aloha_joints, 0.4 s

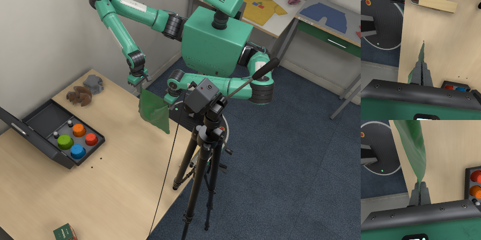R joints 133 58 -138 132 -78 65 -18, 424 -263 268, 1 8 -100, 99 -16 0, 2. L joints 114 12 -108 107 -70 70 -9, 463 -50 297, -1 -4 -100, 99 -13 -1, 2. Torso joints 622. Base. Camera 1292 260 1418, -56 -17 -81, -43 90 11
[1.984, 0.206, -1.881, 1.873, -1.223, 1.217, -0.155, 0.02, 2.327, 1.007, -2.401, 2.312, -1.362, 1.127, -0.307, 0.02, 0.622, 0.000, 0.000, 0.000]

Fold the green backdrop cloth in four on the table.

[1.976, 0.207, -1.884, 1.888, -1.235, 1.210, -0.175, 0.00, 2.311, 0.978, -2.361, 2.317, -1.368, 1.214, -0.262, 0.00, 0.621, 0.000, 0.000, 0.000]
